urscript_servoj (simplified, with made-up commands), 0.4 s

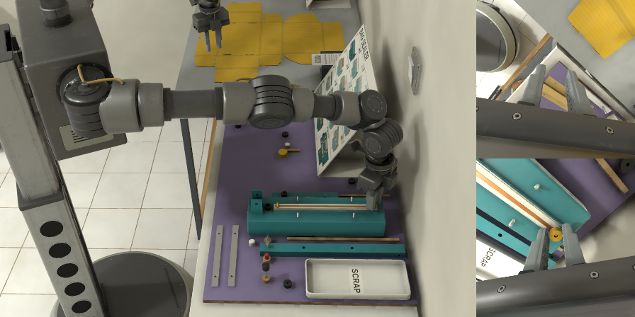R joints 90 18 -147 29 -54 47 -3, 683 -436 899, 0 0 -100, 87 50 0, 19. L joints -60 143 40 107 -55 14 70, 510 340 985, 0 0 -100, 99 11 0, 28. Torso joints 770. Base. Camera 60 -1338 1973, 22 73 -65, 94 -33 -6
right: servoj([1.5741, 0.3154, -2.5675, 0.5043, -0.9348, 0.8277, -0.0485])
right: rq_move(210)
left: servoj([-1.0476, 2.4904, 0.7050, 1.8699, -0.9558, 0.2431, 1.2284])
left: rq_move(189)
set_torso([0.770])
set_base([0.000, 0.000, 0.0000])

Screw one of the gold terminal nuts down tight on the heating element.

right: servoj([1.5685, 0.3136, -2.5567, 0.4898, -0.9513, 0.8262, -0.0119])
right: rq_move(255)
